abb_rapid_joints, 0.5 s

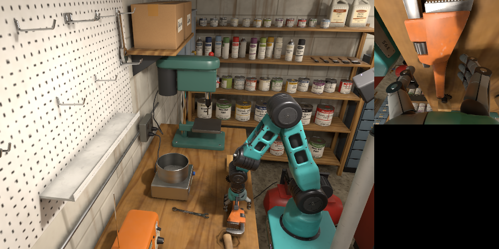R joints -6 17 144 13 23 2, 285 -36 41, -7 -21 -98, 100 -2 -7, 83, tips 0 -50 122, 19 48 123, 0 48 123, -19 48 123. Camera 374 890 892, 13 -89 -44, -99 -14 0
MoveAbsJ [-5.8,17.2,144.4,12.6,23.1,2.2], vmax, fine, tool0;
g_MoveTo 83.3;
Set_thumb [0.0,-49.7,122.2];
Set_index [19.3,48.4,123.5];
Set_middle [0.0,48.4,123.5];
Set_ring [-19.3,48.4,123.5];

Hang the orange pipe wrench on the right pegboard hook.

MoveAbsJ [-5.7,19.6,145.1,12.3,20.1,2.8], vmax, fine, tool0;
g_MoveTo 83.5;
Set_thumb [0.0,-49.2,121.7];
Set_index [19.3,47.9,123.4];
Set_middle [0.0,47.9,123.4];
Set_ring [-19.3,48.8,123.4];
